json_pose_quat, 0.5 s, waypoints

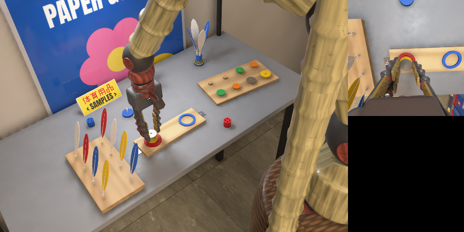R 499 301 60, 0 0 -100, 29 -96 0, 32. Base. Camera -275 441 873, 69 -20 -70, -34 -94 -7
{"arm": {"position": [0.499, 0.301, 0.060], "rotation": [0.000, 0.989, 0.149, 0.001], "gripper": 0.032}, "base": [0.000, 0.000, 0.000]}

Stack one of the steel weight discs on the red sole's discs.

{"arm": {"position": [0.499, 0.300, 0.049], "rotation": [-0.002, 0.990, 0.144, 0.003], "gripper": 0.028}}
